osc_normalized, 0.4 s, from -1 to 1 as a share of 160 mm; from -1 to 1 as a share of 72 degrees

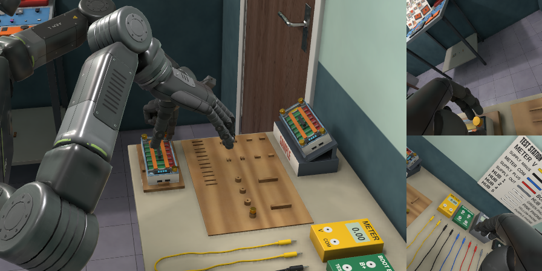R 435 -229 357, 0 0 -100, 100 0 0, 96, tips 15 -12 123, 21 106 124, 4 106 125, -13 107 122, -28 104 102. L 458 305 51, 0 0 -100, 34 -94 0, 19, tips 14 -30 125, 24 -63 125, 7 -64 125, -10 -40 66, -22 -39 59. Base. Camera 300 -1028 856, 16 84 -52, 98 -19 0

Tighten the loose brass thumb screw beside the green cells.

[-0.001, 0.004, 0.001, 0.000, 0.000, 0.000, -1.00, 0.000, 0.000, 0.000, 0.000, 0.000, 0.000, 0.000, 0.000, 0.000, 0.000, 0.000, 0.000, 0.000, 0.000, 0.000, 0.000, 0.003, -0.001, 0.000, 0.000, 0.000, 0.80, -0.001, -0.039, 0.000, -0.006, 0.031, 0.000, 0.000, 0.024, 0.000, 0.000, 0.000, 0.000, 0.000, 0.000, 0.000, 0.000, 0.000, 0.000]
